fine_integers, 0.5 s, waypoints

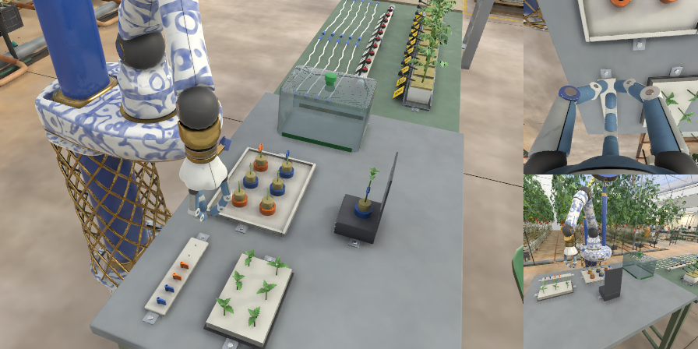R 364 -225 87, -1 1 -100, 88 -48 -1, 12, tips 0 -14 147, 12 7 146, -12 7 146. Base. Camera 726 -745 719, -32 69 -65, 90 43 3
36435,-22539,8707,-26926,-15948,25,1175,0,-1384,14653,1226,696,14632,-1184,687,14647,0,0,0

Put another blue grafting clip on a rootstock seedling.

36537,-38494,5894,-21160,-23137,63,1178,0,-1382,14657,1288,770,14635,-1170,687,14650,9,9,-1
